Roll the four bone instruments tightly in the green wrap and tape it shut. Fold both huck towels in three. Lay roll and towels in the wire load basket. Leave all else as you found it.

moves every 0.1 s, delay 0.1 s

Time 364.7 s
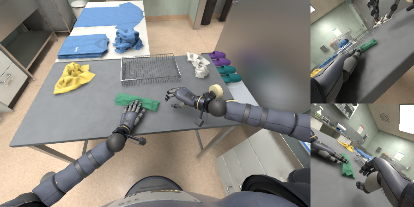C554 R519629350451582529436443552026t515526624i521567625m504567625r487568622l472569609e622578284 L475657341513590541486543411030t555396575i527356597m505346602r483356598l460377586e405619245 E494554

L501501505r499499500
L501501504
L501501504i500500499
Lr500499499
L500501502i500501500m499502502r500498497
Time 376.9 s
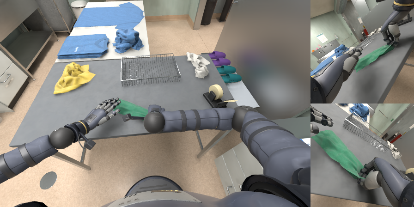C554 R496642333495600505510496599002t515537625i521554626m504554625r487550622l472554609e577597309 L447640330531590530463541416030t555396575i526356597m504347602r482356597l460377586e370584240 E494554

Rt500506500i500493499m500495500l501495500
Rt500507499i500493498m500495500
R500503499t500504499i500496499m500499500
Rt500509497i499494498m500498499
Rt500514495i499492497m500497498
Rt501515495i499491497
hold
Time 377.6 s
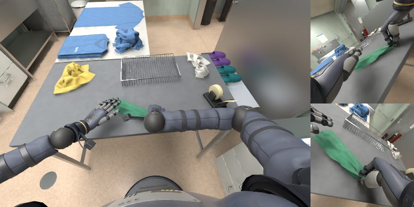C554 R496642333495600505510496599000t516538625i521553626m504551625r487547622l473549609e577597309 L447640330531590530463541416030t555396575i526356597m504347602r482356597l460377586e370584240 E494554

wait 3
R501504500
hold
R501503499m500497499
hold
hold
R501504499
hold
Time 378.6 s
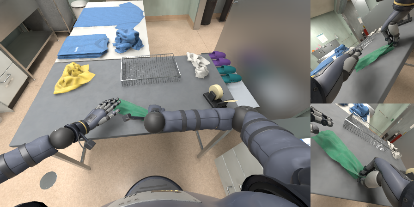C554 R496642333495600505510496599000t516538625i521552626m504551625r487547622l473549609e577597308 L447640330531590530463541416030t555396575i526356597m504347602r482356597l460377586e370584240 E494554

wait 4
R501503499
hold
hold
hold
R501502500499499501500t501521493i499489496m500495498 L501498500
R501499501499499502500t502527489i498485494m501494497 L501495500
R502496502499498503500m501494497 L501493500501500500500
R502493503499497505500t502527488m501494497 L502491500
R501491503499497505500 L502490500501500500500
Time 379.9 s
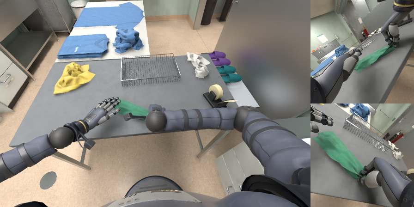C554 R496641333491600503508498600000t515539625i520552626m504550625r487547622l473549609e581596308 L448638330531590531463541417030t555396575i526356597m504347602r482356597l460377586e369583240 E494554

R501491503499498505500 L502490500502499500500
R502492504498498505500 L501491499
R502493505498497506500 L502491499501500500500
R502493505498497505500 L501490500501500500500
R502494506498498505500 L502490500
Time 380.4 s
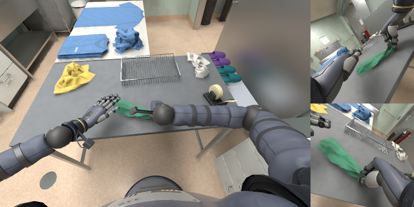C554 R497637335482598500503501600000t515539625i520552626m504550625r487547622l473549609e586594307 L448633330531589533464543417030t555396575i526356597m504347602r482356597l460377586e369582239 E494554

R502494507498499505500 L502491500501500499500
R502495507498498506500 L502491500502500499500
R502495508498498506500 L502490500
R502495507498498505500 L502490500501500500500
R502494507498499504500 L501492500501500500500
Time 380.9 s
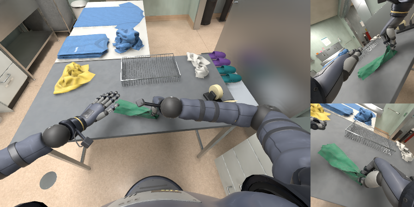C554 R497634339473596495499505600000t515539625i520552626m504550625r487547622l473549609e591592306 L449627330531588535464546418030t555396575i526356597m504347602r482356597l460377586e368581239 E494554

R501495506499499504500 L501493500501500500500
R501496505499499504500 L501494500
R501498503499499503500 L501495500501500500500
R501499502
hold
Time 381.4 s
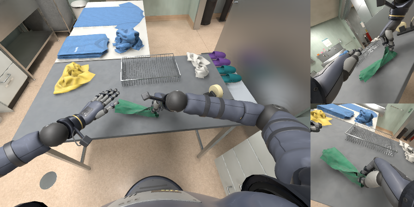C554 R497632341466594492496507600000t515539625i520552626m504550625r487547622l473549609e595590305 L450624330531587537464547419030t555396575i526356597m504347602r482356597l460377586e368580239 E494554

hold
hold
hold
L500499500t503502501i500502502
Lt519519511i498510510m500506506r500502502
Lt522548530i497518517m500521516r502510510l502503503
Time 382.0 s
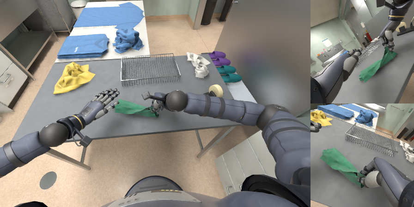C554 R497632342466594492497507600000t515539625i520552626m504550625r487547622l473549609e595590305 L450623330531587537464547419030t557397575i526357598m504347602r482356598l460377586e368579239 E494554

Lt500576543i496526520m500534519r503519516l505506507
Lt457590540i496526517m500535515r504525517l509512512
Lt445572522m500524508r503526514l509513512
Lt458543504i499512505m500514503r502519509l506509508
Lt481520497
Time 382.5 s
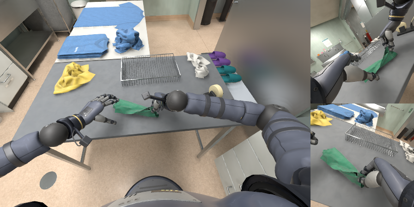C554 R497632342466594492497507600000t515539625i520552626m504550625r487547622l473549609e595590305 L450623330531587537464547419096t531500626i521390622m504389625r487386619l469390598e368579239 E494554

Lt490507498i500503501l502504503
Lt493502499
L501501500t495490501i500513501m500509500r500509500l501506503
R501499502500499500500 L502501499501499500500t498489501i500517501m500513500r500512500l501509505
R501497504499499501500 L504502499t499485501i500514501m500512500r500511500l500507504
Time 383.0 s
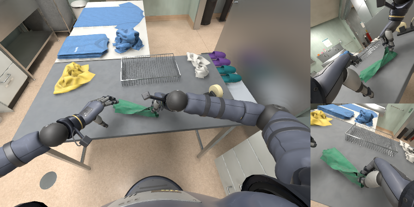C554 R497632342466594492496507600000t515539625i520552626m504550625r487547622l473549609e595590305 L450624330531587537465547419091t515507624i521402625m504398625r487398622l472399604e368580239 E494554

R501496505499498502500e504493502 L507503499502498500500t500488500i500513500m499512500r500511500l500505502
R501496505500498502500 L508503500503498500500t500488500i500513500m499512500r500511500l500509503
R501497506500498502500 L508503499503498500500t500488500m500512500r500511500l500512502
R500497505499498502500 L507503499502497500500t500495500m500511500r500511500l500512501
R501496505499498502500 L507503500502497500500t500497500m500505500r500505500
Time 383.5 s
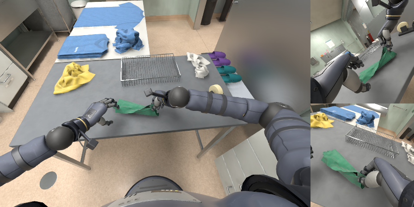C554 R498630344463592489493508599000t515539625i520552626m504550625r487547622l473549609e596588306 L454625330530586542467551420053t515488625i521422625m504418625r487416622l473416610e372588237 E494554

R501496506500498502500 L508503500503498500500t500498500m500504500r500505500l500502499e507512498
R501496506500498502500 L508503499503498500500t500497500l500500499e508512498
R501496506499498502500 L507503499502498500500t500498500i500502500m500501500
R501496505499498502500 L507503499502497500500t500491499i500506500m500503500
R501496505 L507503499503497500500t500497500i500501500m500501500
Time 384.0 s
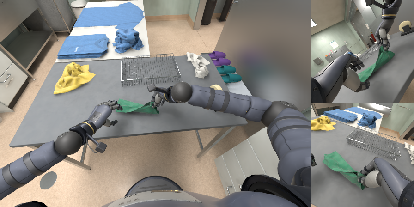C554 R498628347461591487488509599000t515539625i520552626m504550625r487547622l473549609e598586306 L457627330528584547471554421046t515484625i521424625m504423625r487422622l472420609e377595235 E494554

R501497505500498502500 L507503499503498500500t500501500i500498500m500499500
R500497506499498502500 L507503500503498500500t500503500m500499500
R501496506499498502500 L508503500502498500500m500499500
R500496505499498502500 L508503500502497500500
R501496505500498502500 L507503499503497500500
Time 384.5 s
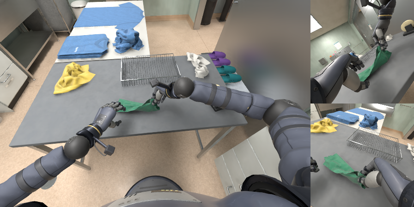C554 R498627350458589484485510598000t515539625i520553626m504550625r487547622l473549609e599584306 L461628330526581552475558422045t515483624i521423625m504423625r487422622l472420609e383603232 E494554

R501496505500498502500 L507503499503498500500
R501496505 L507503499502498500500
R500497504499499501500 L505502500
R500498503 L504502500501499500500
R500499502500499501500
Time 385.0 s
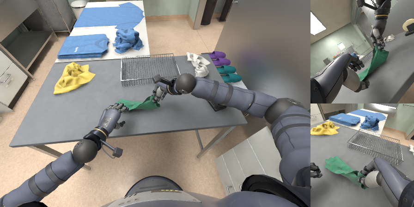C554 R498625353456588482482511598000t515539625i520553626m504550625r487547622l473549609e599583306 L464630330524579556478561424045t515483624i521423625m504423625r487422622l472420609e388608230 E494554

hold
hold
L500500500
hold
hold
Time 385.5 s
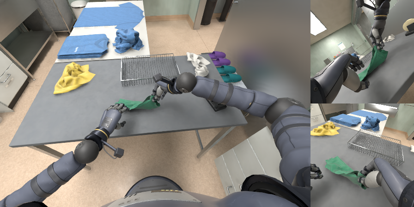C554 R498625353456588482481510598000t515539625i520553626m504550625r487547622l473549609e599583306 L465630330524579557478561424045t515483624i521423625m504423625r487422622l472420609e388609230 E494554

R501499500 L501499502500499500500t500509500i500492500m500491500r500492500l500492501
R501498500 L502498504499498501500t500514500i500487500m500487500r500487500l500487499
R501498500500499501500 L503498507497498501500m500488500
R500498500 L503497509496498501500l500495499
R501498501499500501500 L503497509496497501500
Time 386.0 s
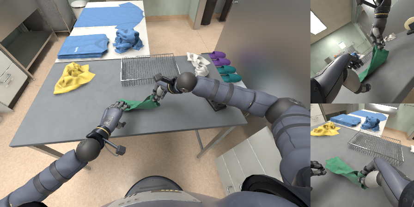C554 R498624353455588482480510597000t515539625i520553626m504550625r487547622l473549609e600583306 L466629332521581555479559422070t515495624i521411625m504411625r487410622l472408608e390610234 E494554

R500497501 L504497509496497502500
R501497500500499501500 L504497509496497502500
R501497500 L503497509496497501500
R501497501 L503497509496497501500
R500497501500500501500 L503497509496497502500
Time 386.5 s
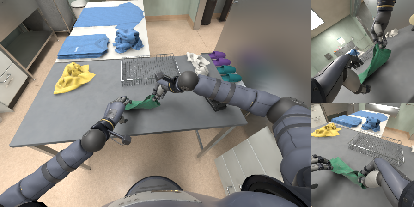C554 R499623353455587481479511597000t515539625i520553626m504550625r487547622l473549609e600582306 L467628337516585550483552416072t515497624i521410625m504410625r487409622l472407608e393612243 E494554

R500497500499499501500 L504497509496497501500
R501498500499499501500 L504497509496497501500
R501497501 L503497509496497502500
R501498500500500501500 L503497509496497502500
R501497500 L504498509496498501500e507500518
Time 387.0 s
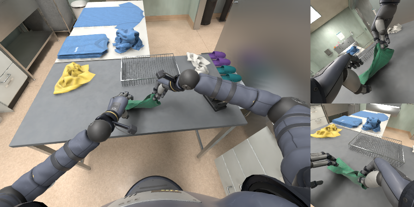C554 R499622354454586480478511597000t515539625i520553626m504550625r487547622l473549609e601582306 L469627342512589544486546412072t515497624i521410625m504410625r487409622l472407608e397614250 E494554

R500498500500499501500 L504500510496498501500
R500497501500499501500 L503501511496497501500
R501497501 L503502511496497501500
R501497500500500501500 L503503511496498502500
R501498500500499501500 L503504511496498502500
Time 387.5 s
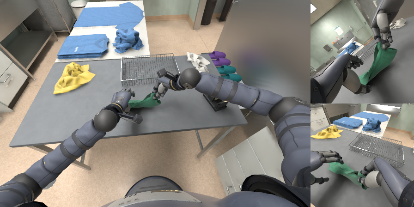C554 R499621354452586479477511597000t515539625i520553626m504550625r487547622l473549609e601581306 L470627348507593537489538408072t515497624i521410625m504410625r487409622l472407608e403614260 E494554

R501498500500499501500 L503504512496497501500
R501497501 L503505512496497501500
R500497500499500501500 L503504511496498502500
R500498500 L503504509496498502500
R501499500500499501500 L502503507
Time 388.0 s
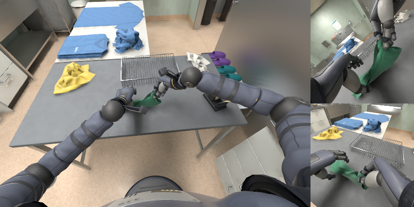C554 R499620354451584478476511597000t514539625i520553626m504550625r487547622l473549609e602581306 L472630354503595530492530405072t515497624i521410625m504410625r487409622l472407608e409615267 E494554

R501499500 L502502505499499500500
L501500502499499500500
hold
R500499500 L500500500
hold
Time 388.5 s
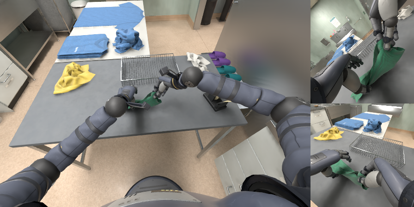C554 R499620354451584478475511596000t514539625i520553626m504550625r487547622l473549609e602581305 L472631355502596528494528404072t515497624i521410625m504410625r487409622l472407608e410615268 E494554

R500499500 L500501500t500502500i500498500m500499500r500498500l500499500
L500505501496500500500
L500510502491500501500t500501500m500499500
L500511503489500501500
L500512503489500501500
L500515503491500501500
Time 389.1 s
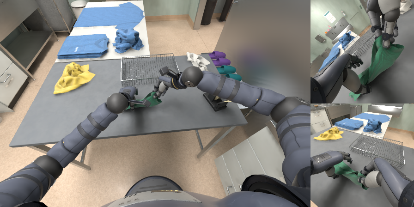C554 R499619354451584478476511596000t514539625i520553626m504550625r487547622l473549609e602581305 L472635356501598517494517402075t515498624i521408625m504409625r487408622l472408608e412614272 E494554

L500518502494500500500
L499512501497500500500
L499504500
hold
hold
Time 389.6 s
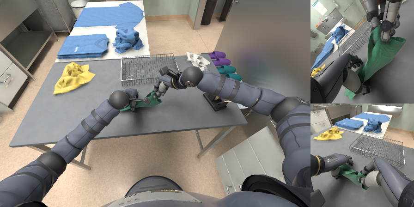C554 R499619354451584478475511596000t514539625i520553626m504550625r487547622l473549609e602581305 L472641356501600507494507400075t515498624i521408625m504409625r487408622l472408608e414614273 E494554

L500502501497500500500
L500504501495500500500
L500503501496500500500
Le498497503
hold
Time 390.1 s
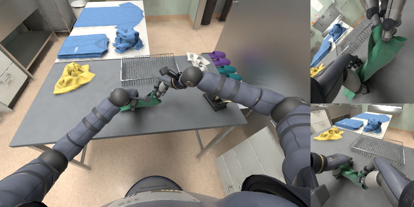C554 R499620354451584478475511596000t514539625i520553626m504550625r487547622l473549609e602581305 L472642357500600502494502400075t515498624i521408625m504409625r487407622l472408608e415613275 E494554

hold
Lt500495500i500505500m500504500r500503500l500504501
Lt500487500i500512500m500512500r500511500l500512501
Lt500487500i500512500m500512500l500512501
Lt500488500i500512500m500512500r500511499l500508499
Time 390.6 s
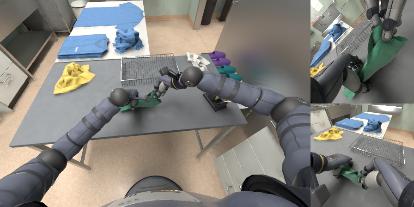C554 R499620354451584478475511596000t514539625i520553626m504550625r487547622l473549609e602581305 L472642357501600502494502400055t515488624i521418625m504418625r487416622l473419610e414612275 E494554

Lt500490500i500512500m500512500r500512499l500508499
Lt500491500i500512500m500512500r500512500l500510500
Lt500491500i500511500m500511500r500512500l500510500
Lt500491500i500505500m500506500r500505500l500505500
Lt500499500m500501500r500507500l500506500
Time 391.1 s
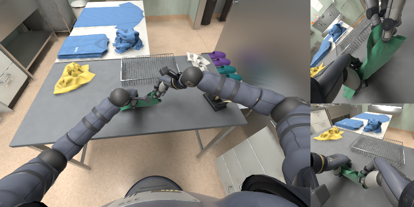C554 R499620354451584478475511596000t514539625i520553626m504550625r487547622l473549609e602581305 L472642357501600502494502400028t515477625i521434626m504434626r487431622l472432609e414613275 E494554

Lt500493498i500505499m500503499r500509500l500507500
Lt501488497i500508498m500505498r500510500l500507500
Lt501485496i500508498m500506498
Lt500488497r501505499
Lt500491498
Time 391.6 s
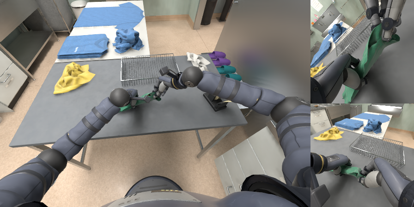C554 R499620354451584478475511596000t514539625i520553626m504550625r487547622l473549609e602581305 L472642357501600502493502400013t517469623i521442624m504439624r487441622l472438610e414613275 E494554

Li500502500m500501500r500502500l501503500
Lt499493499
Li500503500m500501501
Lt499495499r500502499l501504499
Lt499497499i500501500r500503499l501505499
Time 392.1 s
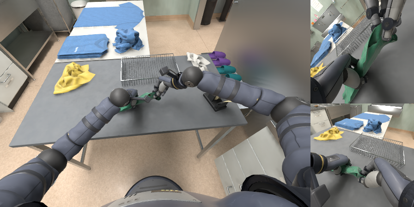C554 R499620354451584478475511596000t514539625i520553626m504550625r487547622l473549609e602581305 L472642357500600502494502400012t517469623i521443624m504440625r487443622l471438610e414613275 E494554

Lt499498500m500501500
Lt499498500l502503499
Lt499499500
Lt499499500i500499501r500501500
Lt499499500l501501500
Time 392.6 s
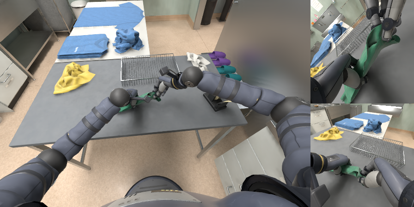C554 R499620354451584478476511596000t514539625i520553626m504550625r487547622l473549609e602581305 L472642357501600502493502400014t516471624i521443624m504441624r487445621l472441609e414613275 E494554

Lt499499500
Lm500500501r501501500
hold
Lr500502500
Li500501500m500501500
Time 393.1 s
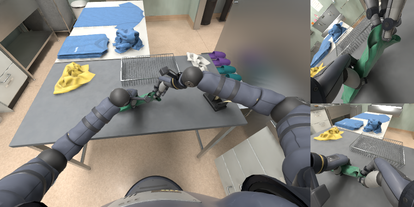C554 R499620354451584478475511596000t514539625i520553626m504550625r487547622l473549609e602581305 L472642357501600502494502400015t516472624i521442625m504441625r488445622l472441610e414613275 E494554

hold
R500501499502500500500
R501502498505500501500
R502504496509500502500
R503505496511500503500
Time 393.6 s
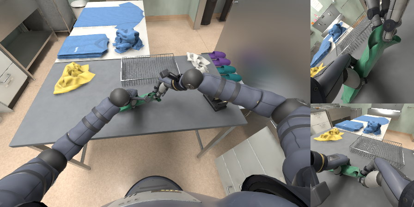C554 R500620354450585483475505597000t514539625i520553626m504550625r487547622l473549609e603582304 L472642357501600502494502400015t516472624i521443625m504442625r487446622l472441610e414613275 E494554

R503506495512500504500
R503506495512500503500e509510485
R503506496512500503500e507511485
R503506496512500503500e506513483
R503507496512500503500e505516481
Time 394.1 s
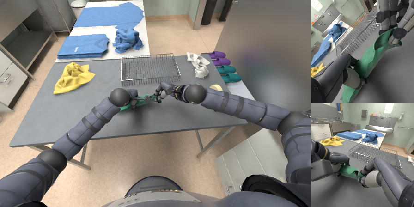C554 R501624353445583503476480595000t514539625i520553626m504550625r487547622l473549609e608589295 L472642357501600502494502400015t516472624i521443625m504442625r487446622l472441610e414613275 E494554

R502507496512500504500e503517481
R502507496512500504500e502518480
R502507497512501503500e500519478
R501507497512501503500e498521477
R501508497513500503500
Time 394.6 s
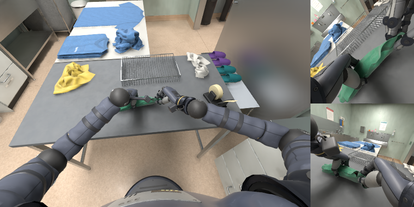C554 R502627352440577522478458588000t514539625i520552626m504550625r487547622l473549609e609598284 L472642357501600502494502400015t516472624i521442625m504442625r487446622l472441610e414612275 E494554

R502508498513500503500
R502507498512500503500
R501508498512500503500
R501508498513500503500
R501508498513501503500
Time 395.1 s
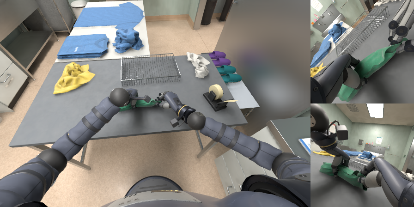C554 R503631351436566538481437576000t514539625i520552626m504550625r487547622l473549609e603612267 L472642357501600502494502400015t516472624i521442625m504442625r487447622l472441609e414612276 E494554

R501507499513501503500
R501508499513501502500
R501509499512501502500
R501508499511502502500
R501507500510501502500
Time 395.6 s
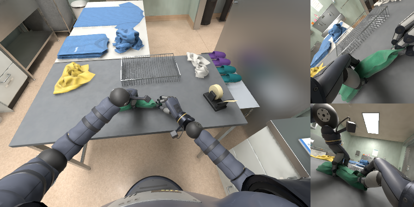C554 R503635351434554552484422561000t514539625i520552626m504550625r487547622l473549609e588624250 L472642357501600502494502400014t516471624i521442625m504442625r487447622l472442609e414612276 E494554

R501506500508501502500
R500504500507501501500e470506487
R500502500e481503493
Re493501498
hold
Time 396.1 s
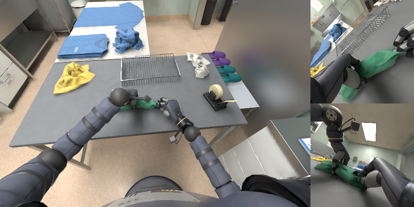C554 R504637352434546559487415552000t514539625i520552626m504550625r487547622l473549609e570629240 L472642357501600502494502400014t516471624i521442625m504442625r487447622l472442609e414612276 E494554

hold
hold
Rt503520492i501490496m500499498r500504500l499504500
Rt501502497i501504499m500510500r499513501l498512501
Rt501487499i501515500m500517501r499523502l498520501
Rt500482500i500517499m500514500r500517500l500519500
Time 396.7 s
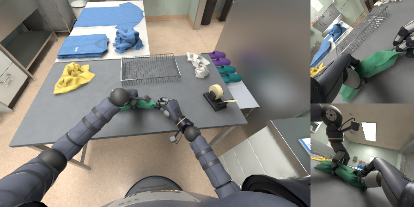C554 R504637351434547559487416552000t515541624i521555626m504555624r487555622l471556610e570629240 L472642357501600502494502400014t516471624i521442625m504442625r487447622l472442609e414612276 E494554

Rt500482501i500515499m500512500r501508499
Rt500492500i500506499m500506500r501504498l502506499
Rt500498500
hold
hold
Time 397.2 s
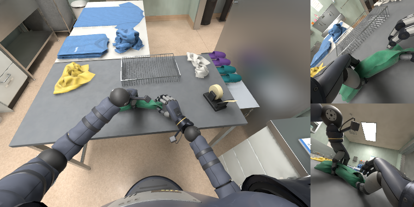C554 R504637352434547559487416552033t515523624i521571625m504570625r487570621l473573609e570629240 L472642357501600502494502400014t516471624i521442625m504442625r487447622l472442609e414612276 E494554

hold
Re507498503
Re515497507
Re518497509
Re517497509
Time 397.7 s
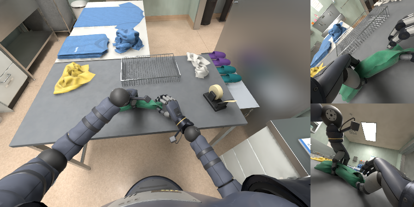C554 R504637351434547559487416552033t515523624i521571625m504570625r487571621l473573609e575628242 L472642357501600502494502400014t516471624i521442625m504442625r487447622l473442609e414613276 E494554

Re515496509
Re514496508
Re512496508
Re512496508
Re512496508
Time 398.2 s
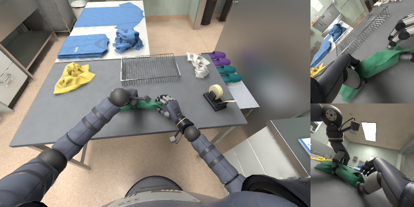C554 R504637352434547559487416552033t515523624i521571625m504570625r487571621l473573609e582626246 L472642357501600502494502400014t516471624i521442625m504442625r487447622l473442609e414613276 E494554

Re511496508
Re511496508
Re511496509
Re511495509
Re511494510
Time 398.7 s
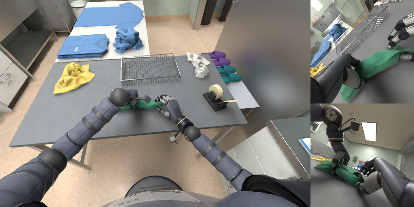C554 R504637351434547559487416552033t515523624i521571625m504570625r487571621l473573609e588623251 L472642357501600502494502400014t516471624i521442625m504442625r487447622l473442609e414612276 E494554

Re512494511
Re513493513
Re513492514
Re513490516
R502499499t500496500i500504500m500504500r500504500l500504500e514489515
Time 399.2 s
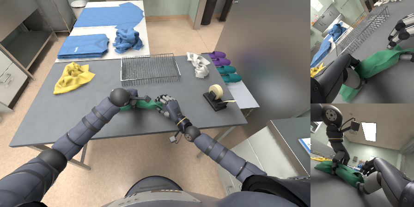C554 R504637351434546559487416552033t515523624i521571625m504570625r487571621l473573609e595619258 L472642357501600502494502400014t516471624i521442625m504442625r487447622l473442609e414612276 E494554

R508495495499500500500e515490504
R515489491498500499500t500497500
R525482488497501498500
R531479486495503496500
R532476488495505495500
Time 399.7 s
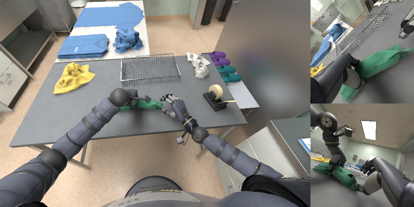C554 R514630347437552558485419556040t515520624i521574625m504574625r487575621l473577609e603615249 L472642357501600502494502400014t516471624i521442625m504442625r487447622l473442609e414613275 E494554

R532475489496505494500
R534476490496505493500
R536477490495506492500
R536479491495507492500
R536481492495506493500
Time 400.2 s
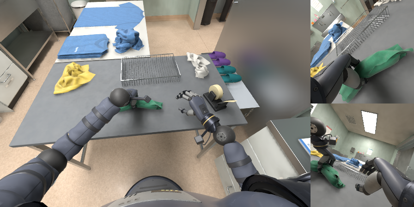C554 R533618341451564559481426565040t515520624i521574625m504574625r487575621l473577609e586621224 L472642357501600502494502400014t516471624i521442625m504442625r487447622l473442609e414613276 E494554

R537483493496505493500
R539485494497503494500e516492494
R540487495497502494500e524487495
R540489496498502494500e529483495
R540490496498502495500
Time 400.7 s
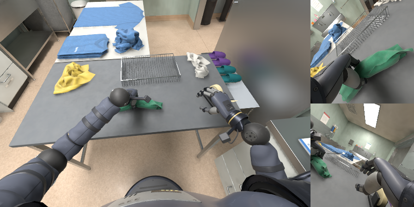C554 R555610338462573557477433570040t515520624i521574625m504574625r487575621l473577609e595615220 L472642357501600502494502400014t516471624i521442625m504442625r487447622l473442609e414613276 E494554

R540491496498502495500
R541491496498502494500
R541491496498502494500
R540491496498502495500
R539491496498502495500e514483494
